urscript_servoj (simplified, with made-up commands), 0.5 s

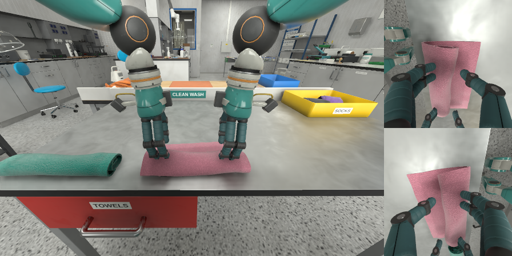R joints 105 41 -113 91 110 -50 -120, 469 -82 856, -2 10 -99, -100 0 2, 46, tips 0 -32 146, 12 31 147, -12 31 147. L joints 103 40 -110 89 109 -52 -119, 470 73 856, -3 -11 -99, 100 0 -3, 46, tips 0 32 146, 12 -31 147, -12 -31 147. Torso joints 483. Base. Head 0 30. Camera 198 0 1064, 87 0 -50, 0 -100 0
right: servoj([1.8332, 0.7100, -1.9692, 1.5825, 1.9231, -0.8770, -2.0949])
right: rq_move(162)
right: set_thumb([0.000, -0.032, 0.146])
right: set_index([0.012, 0.031, 0.147])
right: set_middle([-0.012, 0.031, 0.147])
left: servoj([1.8001, 0.7027, -1.9124, 1.5619, 1.9001, -0.9137, -2.0804])
left: rq_move(161)
left: set_thumb([0.000, 0.032, 0.146])
left: set_index([0.012, -0.031, 0.147])
left: set_middle([-0.012, -0.031, 0.147])
set_torso([0.483])
set_base([0.000, 0.000, 0.0000])
set_head([0.0004, 0.5245])

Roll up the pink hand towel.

right: servoj([1.9083, 0.7408, -2.0066, 1.6810, 1.8571, -0.8245, -1.9990])
right: set_index([0.012, 0.032, 0.147])
left: servoj([1.8579, 0.7427, -1.9295, 1.6639, 1.8228, -0.8752, -1.9816])
left: set_thumb([0.000, 0.033, 0.146])
